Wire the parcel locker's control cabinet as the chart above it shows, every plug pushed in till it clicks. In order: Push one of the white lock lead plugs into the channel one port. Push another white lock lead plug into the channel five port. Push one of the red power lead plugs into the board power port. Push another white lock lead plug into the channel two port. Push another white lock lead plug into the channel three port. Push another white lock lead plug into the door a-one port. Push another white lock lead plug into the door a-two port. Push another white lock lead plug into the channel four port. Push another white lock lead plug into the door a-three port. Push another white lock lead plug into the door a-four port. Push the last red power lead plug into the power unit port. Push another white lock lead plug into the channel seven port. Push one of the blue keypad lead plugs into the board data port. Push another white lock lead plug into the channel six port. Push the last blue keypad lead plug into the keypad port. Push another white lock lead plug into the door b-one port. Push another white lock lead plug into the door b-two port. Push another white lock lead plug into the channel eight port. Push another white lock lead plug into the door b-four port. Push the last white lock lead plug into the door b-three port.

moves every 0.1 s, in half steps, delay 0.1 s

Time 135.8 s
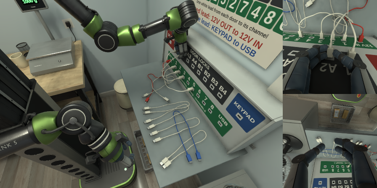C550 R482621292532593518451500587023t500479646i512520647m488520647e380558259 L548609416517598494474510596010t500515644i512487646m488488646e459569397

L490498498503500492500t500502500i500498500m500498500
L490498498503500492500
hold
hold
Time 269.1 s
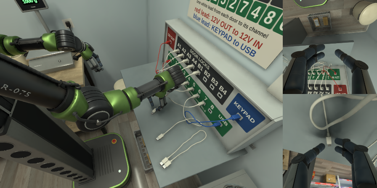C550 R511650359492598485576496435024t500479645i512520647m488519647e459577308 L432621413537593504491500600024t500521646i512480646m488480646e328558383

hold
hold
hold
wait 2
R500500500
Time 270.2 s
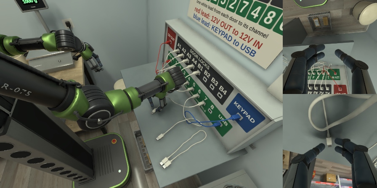C550 R511651359491598485576497435023t500479645i512520647m488519647e460577308 L432621413537593504491500600024t500521646i512480646m488480646e328558383

R494532497t500500501i500499500m500499500
R496538498t500504499i500497499m500496499
R499532499t500500501i500500501m500501500
R499524499m500501500
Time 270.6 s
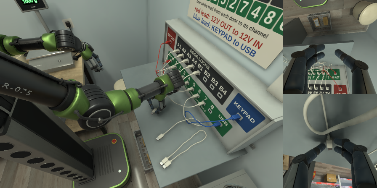C550 R511656359492598484576496435019t500481645i512518646m488517646e461576309 L432621413537593504491500600024t500521646i512480646m488480646e328558383

R499514499i500501500
Rt500499500
hold
hold
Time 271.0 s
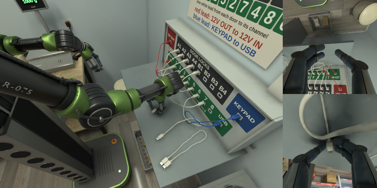C550 R511658359492598484576496435020t500482645i512518646m488518646e461576309 L432621413537593504491500600024t500521646i512480646m488480646e328558383

hold
Rt500503500i500497500m500497500
Rt500504500m500496500
Ri500496500m500496500
R499504499t500504500m500496500
Rt500499500i500496500m500498500
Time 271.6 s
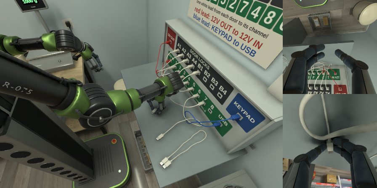C550 R511658359492598484575496435015t500484645i512516646m488515647e461576309 L432621413537593504491500600024t500521646i512480646m488480646e328558383

Rm500501500
Rt500503499i500499500m500497499
Rt500510496i500495498m500492497
Rt500516493i500490496m500487495
Rt500516493i500488496m500487495
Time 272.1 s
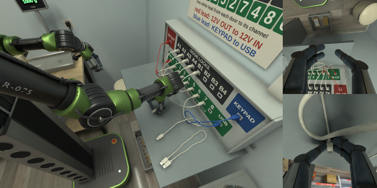C550 R511658359492598484575496434013t500485645i512515646m488514646e461576309 L432621413537593504491500600024t500521646i512480646m488480646e328558383

hold
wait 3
R499498499
R499488499503500500500
R500472500506498495500
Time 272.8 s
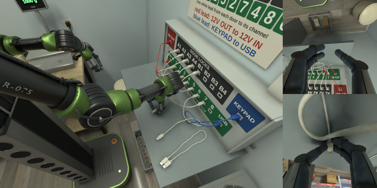C550 R511658359492598484575495434011t500487644i512515645m488514646e461576309 L432621413537593504491500600024t500521646i512480646m488480646e328558383

R500444500512494486500t500511496i500490497m500489496
R501418499518490475500t500509497i500492497m500491496
R507386496525482457500
R514362495530474439500t500511496i500491497m500490496
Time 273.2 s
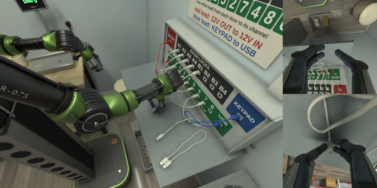C550 R512650359501600491577493437011t500486644i512515646m488514646e453580304 L432621413537593503491500600024t500521646i512480646m488480646e328558383

R523354495529458423500t500513495i500490496m500489496
R531360495525442413500t500515494i500489496m500488496
R538378497513426411500t500514494m500487495
R544396497500418412500
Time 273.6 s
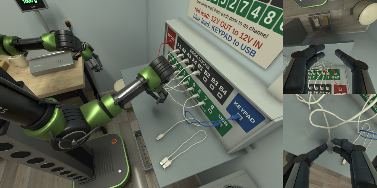C550 R517628359539591511583470453011t500487644i512515646m488514646e439585294 L432621413537593504491500600024t500521646i512480646m488480646e328558383

R545414499486412417500i500488495
R547428497474408423500t500511495i500490496m500489496
R547440497463406431500t500509497i500492497m500491497
R547450497452404438500m500490497
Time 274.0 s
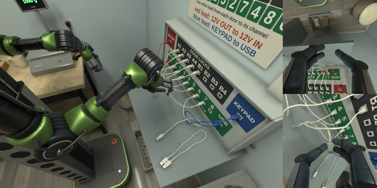C550 R524616359564571529576436489011t500487644i512515646m488514646e435585291 L432621413537593504491500600024t500521646i512480646m488480646e328558383

R547460500445404445500m500491497
R548466501438406451500t500511495i500491496m500490496
R550472500432406460500t500513494i500490496m500489495
R552476500425408467500t500515494i500489496m500487495
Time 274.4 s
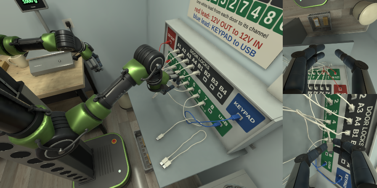C550 R533608360564560547539421548011t500486645i512514646m488514646e438585294 L432621413537593504491500600024t500521646i512480646m488480646e328558383

R554480502420410476500t500514494
R559484505416412486500
R565492508412416500500
R575500512410422513500
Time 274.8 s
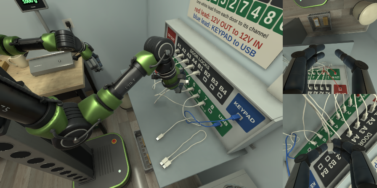C550 R540605360551571548501443582011t500486644i512515646m488514646e446583300 L432621413537593504491500600024t500521646i512480646m488480646e328558383

R583508518417436523500
R586514521430450530500
R574514518450468528500
R556512513465482522500
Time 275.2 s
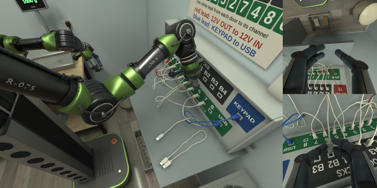C550 R554607363525594523468485594011t500486644i512515646m488514646e469570317 L432621413537593504491500600024t500521646i512480646m488480646e328558383

hold
R513502502
Rt500509497i500492497m500491497
hold
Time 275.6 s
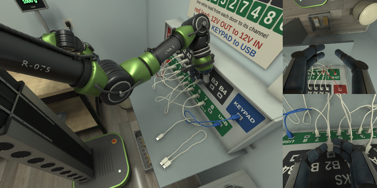C550 R559609364517598514464493593011t500486644i512515646m488514646e475564321 L432621413537593504491500600024t500521646i512480646m488480646e328558383

hold
hold
R504500502499498499500
R506500503499496499500
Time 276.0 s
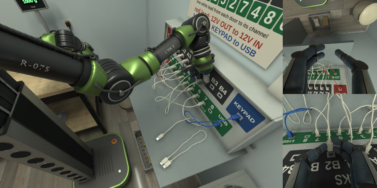C550 R560609364517598514464493593011t500486645i512515646m488514646e475564322 L432621413537593504491500600024t500521646i512480646m488480646e328558383

R507500504
R508500503
R510498502
R513498502
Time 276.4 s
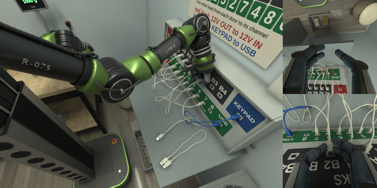C550 R561609365518598513462494592011t500486645i512515646m488514646e476563322 L432621413537593504491500600024t500521646i512480646m488480646e328558383

R513498502
R511498503
R510498502t500510496m500491496
Rt500512495i500490496m500489496
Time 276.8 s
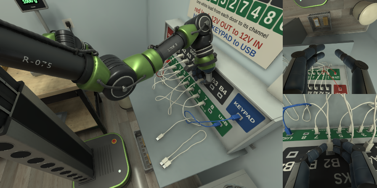C550 R563609365517598513462494592011t500486645i512515646m488514646e477562323 L432621413537593504491500600024t500521646i512480646m488480646e328558383

Rt500514494i500489496m500488495
Ri500488495
hold
Rm500487495
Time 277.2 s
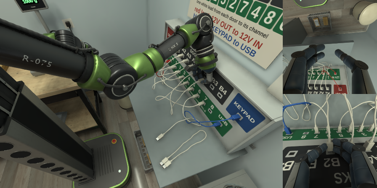C550 R563609366517598513462494592011t500486644i512514646m488514646e478561323 L432621413537593504491500600024t500521646i512480646m488480646e328558383

hold
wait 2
R506498500t500521489i500482492m500481491
R511498503t500526486i500479490m500477489
R518498505i500478490
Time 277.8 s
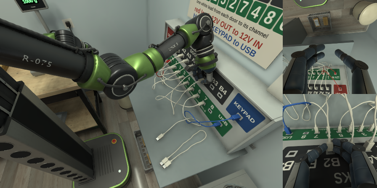C550 R563609366517598513462494592010t500487644i512514645m488513646e478561323 L432621413537593504491500600024t500521646i512480646m488480646e328558383

R525498506t500526486m500477489
R529498508
R528498507500500497500
R521498505t500527484i500479490
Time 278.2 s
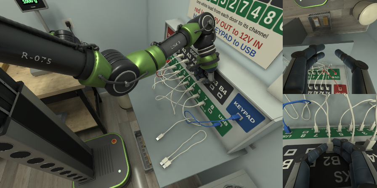C550 R565609366516598513462494592010t500487644i512514645m488513646e480559324 L432621413538593504491500600024t500521646i512480646m488480646e328558383

R513498502
R501498499
hold
R500498500
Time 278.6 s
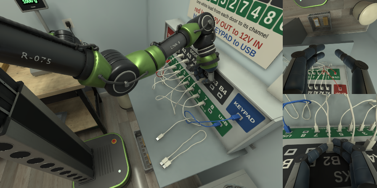C550 R565609366517598513461495592010t500487644i512514645m488513646e480559324 L432621413538593504491500600024t500521646i512480646m488480646e328558383

hold
hold
R501498499
hold
Rt500521489i500484493m500483492
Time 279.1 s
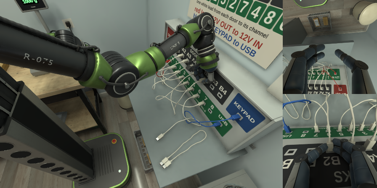C550 R565609366517598513462495592010t500487644i512514645m488513646e479560324 L432621413537593504491500600024t500521646i512480646m488480646e328558383

R499498499t500507497i500494498m500494498
R497496497501500499500t500499500i500501500m500501500
R492486497506500492500t500498500i500502500m500502500
R483474491515502483500t500497500i500503500m500503500
R462460478529510473500
